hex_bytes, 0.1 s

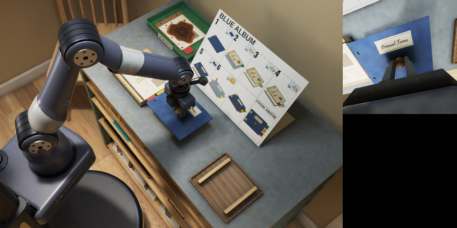R 20 1108 715, 1 100 0, 61 -1 -79, 27. Base. Camera 1196, -1 84 53, 100 1 0

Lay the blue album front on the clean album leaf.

80D6D07FF800800800E88800800800
